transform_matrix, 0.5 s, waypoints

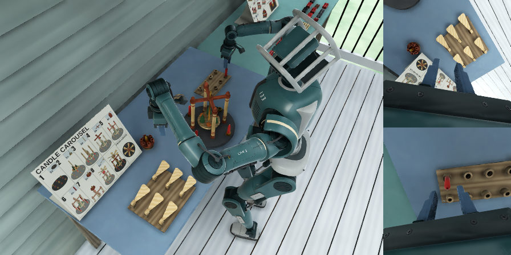R 365 -443 112, 0 0 -100, 15 99 0, 40. L 450 298 353, 0 0 -100, -37 93 0, 32. Base. Camera 120 934 1249, 20 -59 -78, -95 -32 0
right matrix: -0.989 0.146 0.002 0.365 0.146 0.989 0.003 -0.443 -0.002 0.004 -1.000 0.112; gripper: 0.040
left matrix: -0.931 -0.365 -0.002 0.450 -0.365 0.931 0.001 0.298 0.001 0.001 -1.000 0.353; gripper: 0.032
base: 0.000 0.000 0.000

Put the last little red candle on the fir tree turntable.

right matrix: -0.989 0.145 -0.003 0.365 0.145 0.989 -0.008 -0.443 0.002 -0.008 -1.000 0.087
left matrix: -0.931 -0.365 -0.003 0.449 -0.365 0.931 0.002 0.298 0.002 0.003 -1.000 0.353
